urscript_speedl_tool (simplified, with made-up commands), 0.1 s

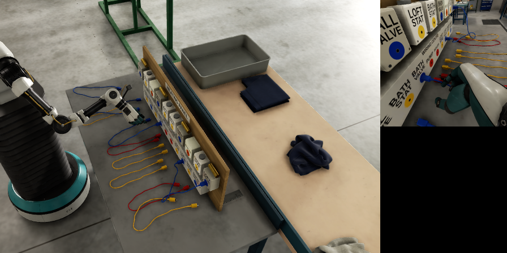R -207 1415 1398, 59 76 27, 41 0 -91, 15, tips 15 25 125, 15 68 126, 7 43 73, -10 41 66, -21 40 59. Base. Camera 1506, 3 72 69, 100 -4 0

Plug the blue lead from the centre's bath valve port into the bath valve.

speedl(in_tool([-0.045, -0.153, 0.079, 0.07, 0.00, -0.08]), a=5)
rq_move(215)
set_thumb([0.000, 0.000, 0.000])
set_index([0.000, 0.000, 0.000])
set_middle([0.000, 0.000, 0.000])
set_ring([0.000, 0.000, 0.000])
set_little([0.000, 0.000, 0.000])
set_base([0.000, 0.000, 0.00])
